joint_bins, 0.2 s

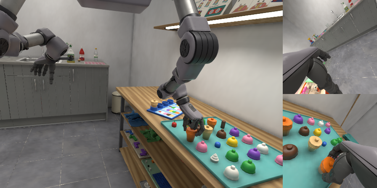R joints -45 6 100 -17 -85 149, 1 -392 841, 0 0 -100, -76 -64 0, 45, tips 15 15 124, 23 75 125, 5 74 125, -11 41 61, -27 38 55. L joints -30 23 132 157 76 -125, 312 333 1008, 9 21 -97, -76 -61 -21, 96, tips 15 12 123, 26 -105 124, 5 -106 125, -16 -106 122, -40 -102 103. Torso joints 662. Base. Camera -678 14 1211, 94 -20 -27, -19 -98 8

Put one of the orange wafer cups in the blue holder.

121 130 146 130 117 126 79 128 128 128 128 128 128 128 128 128 128 128 128 128 128 128 128 128 128 128 128 128 255 128 128 128 128 128 128 128 128 128 128 128 128 128 128 128 128 128 128 128
